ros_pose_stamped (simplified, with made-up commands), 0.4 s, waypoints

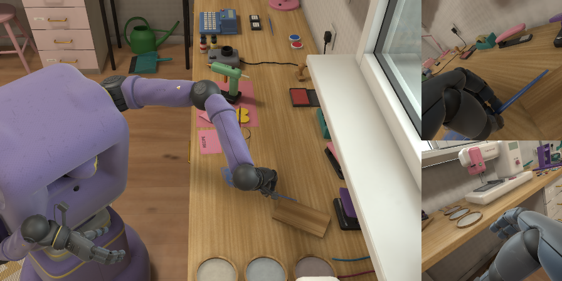R 453 -40 65, 20 84 -51, 98 -22 2, 83, tips 17 -11 104, 26 92 107, 7 92 107. L 649 404 67, 5 13 -99, 30 -95 -11, 2, tips 17 -30 105, 26 -48 106, 7 -48 106. Camera 1109 -321 1069, -51 52 -68, 72 70 0
right_pose: {position: {x: 0.4529, y: -0.0401, z: 0.0648}, orientation: {x: -0.675, y: -0.548, z: -0.392, w: 0.300}}
right_gripper: {position: 0.0826}
right_thumb: {thumb_x: 0.0167, thumb_y: -0.0108, thumb_z: 0.1042}
right_index: {index_x: 0.0263, index_y: 0.0917, index_z: 0.1066}
right_middle: {middle_x: 0.0072, middle_y: 0.0917, middle_z: 0.1066}
left_pose: {position: {x: 0.6487, y: 0.4037, z: 0.0668}, orientation: {x: -0.986, y: -0.149, z: -0.037, w: 0.063}}
left_gripper: {position: 0.0019}
left_thumb: {thumb_x: 0.0170, thumb_y: -0.0303, thumb_z: 0.1049}
left_index: {index_x: 0.0263, index_y: -0.0478, index_z: 0.1061}
left_middle: {middle_x: 0.0072, middle_y: -0.0478, middle_z: 0.1061}

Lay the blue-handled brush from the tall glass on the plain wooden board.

left_pose: {position: {x: 0.7111, y: 0.4173, z: 0.0688}, orientation: {x: -0.992, y: 0.065, z: -0.026, w: 0.109}}
left_gripper: {position: 0.0004}
left_thumb: {thumb_x: 0.0180, thumb_y: -0.0430, thumb_z: 0.1004}
left_index: {index_x: 0.0263, index_y: -0.0396, index_z: 0.1026}
left_middle: {middle_x: 0.0072, middle_y: -0.0430, middle_z: 0.1042}
